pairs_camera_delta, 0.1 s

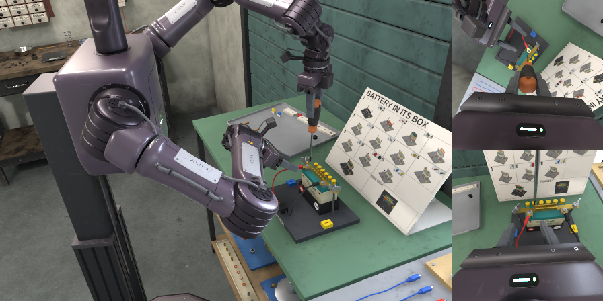R 192 36 1170, 79 33 51, 33 47 -82, 54. L 245 -112 1075, 8 85 52, 63 -45 63, 31. Base. Camera 814, -8 -85 -52

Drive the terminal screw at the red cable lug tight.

R: position x=+0 y=+0 z=+0 rotation rx=+0.1 ry=+0.0 rz=+0.0 | L: position x=-2 y=-4 z=+6 rotation rx=-2.0 ry=-20.4 rz=-12.6 grip=-9 | base forward=+0 left=+0 turn_left=+0.0
